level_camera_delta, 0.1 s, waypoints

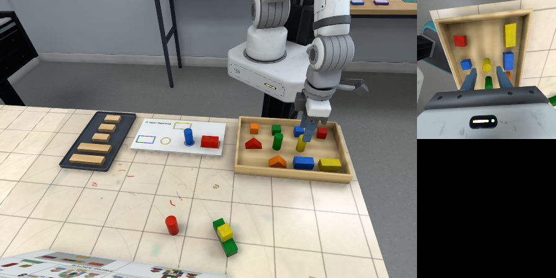R 243 483 504, 0 100 1, -15 1 -99, 45. Base. Camera 566, -3 71 71, 100 4 0

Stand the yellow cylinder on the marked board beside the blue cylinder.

R500533500500500500500 B500500499
